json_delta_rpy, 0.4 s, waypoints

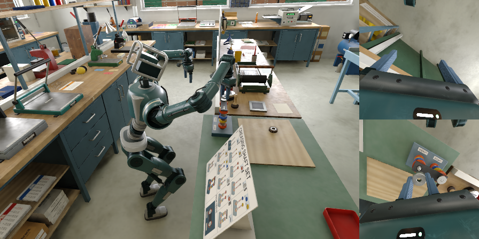R 438 -274 255, 0 0 -100, -21 98 0, 32. L 412 284 161, 0 0 -100, 0 100 0, 110. Base. Camera -134 -1245 807, 24 81 -54, 95 -31 -4

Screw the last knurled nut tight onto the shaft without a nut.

{"right": {"position": {"x": 0.1, "y": -0.3, "z": -40.9}, "grip": 0.20}, "base": {"forward": -0.1, "left": 0.2, "turn_left": 0.0}}
